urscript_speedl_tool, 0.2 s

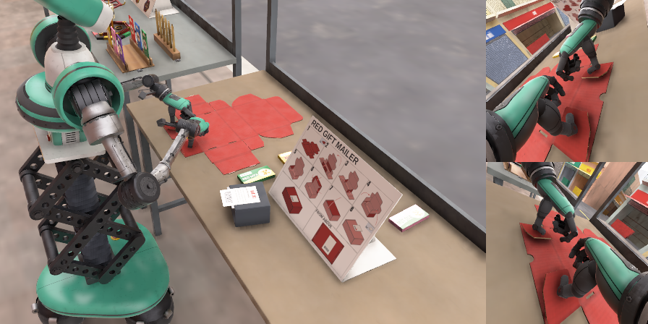R -190 1093 1571, -5 95 31, 23 -29 93, 26, tips 15 19 106, 16 75 107, 6 44 74, -10 41 66, -21 39 60. L -232 1091 1648, 22 95 -24, -90 29 34, 26, tips 16 -18 106, 16 -75 107, 6 -44 75, -10 -40 66, -21 -39 59. Base. Camera 1111, 0 61 79, 100 0 0

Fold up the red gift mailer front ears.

speedl(in_tool([-0.019, -0.010, -0.085, 0.00, 0.00, 0.00]), a=5) # right
rq_move(186) # right
set_thumb([0.000, 0.000, 0.000]) # right
set_index([0.000, 0.000, 0.000]) # right
set_middle([0.000, 0.000, 0.000]) # right
set_ring([0.000, 0.000, 0.000]) # right
set_little([0.000, 0.000, 0.000]) # right
speedl(in_tool([-0.018, 0.011, -0.084, 0.00, 0.00, 0.00]), a=5) # left
rq_move(186) # left
set_thumb([0.000, 0.000, 0.000]) # left
set_index([0.000, 0.000, 0.000]) # left
set_middle([0.000, 0.000, 0.000]) # left
set_ring([0.000, 0.000, 0.000]) # left
set_little([0.000, 0.000, 0.000]) # left
set_base([0.000, 0.000, 0.00])
